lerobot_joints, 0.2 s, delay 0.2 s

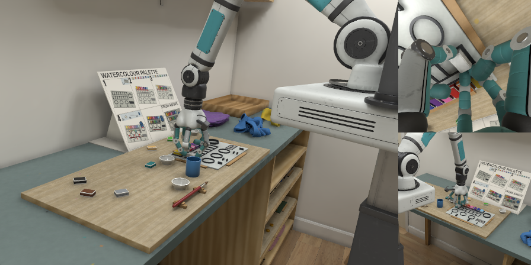R joints -9 44 114 0 22 -4, 515 72 40, 0 0 -100, 97 22 0, 24, tips 0 -31 147, 26 -8 108, 8 12 146, -8 12 147, -26 -8 109. Torso joints 778. Base. Camera -186 875 406, 62 -74 -27, -75 -65 9
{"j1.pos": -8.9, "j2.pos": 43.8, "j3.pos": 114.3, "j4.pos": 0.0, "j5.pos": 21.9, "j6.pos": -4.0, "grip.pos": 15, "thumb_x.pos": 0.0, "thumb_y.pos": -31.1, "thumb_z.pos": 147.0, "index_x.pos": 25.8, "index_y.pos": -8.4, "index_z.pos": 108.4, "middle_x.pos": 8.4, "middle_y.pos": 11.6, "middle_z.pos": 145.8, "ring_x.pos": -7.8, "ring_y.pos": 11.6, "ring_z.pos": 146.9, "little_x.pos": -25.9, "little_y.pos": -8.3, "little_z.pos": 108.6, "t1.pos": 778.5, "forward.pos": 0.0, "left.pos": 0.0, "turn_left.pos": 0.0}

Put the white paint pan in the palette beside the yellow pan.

{"j1.pos": -9.0, "j2.pos": 43.9, "j3.pos": 114.3, "j4.pos": -0.5, "j5.pos": 21.9, "j6.pos": -3.3, "grip.pos": 18, "thumb_x.pos": 0.0, "thumb_y.pos": -42.1, "thumb_z.pos": 146.0, "index_x.pos": 25.4, "index_y.pos": -7.9, "index_z.pos": 108.5, "middle_x.pos": 11.4, "middle_y.pos": 16.6, "middle_z.pos": 145.8, "ring_x.pos": -9.8, "ring_y.pos": 14.6, "ring_z.pos": 146.9, "little_x.pos": -26.0, "little_y.pos": -8.3, "little_z.pos": 108.5, "t1.pos": 778.5, "forward.pos": 0.0, "left.pos": 0.0, "turn_left.pos": 0.0}
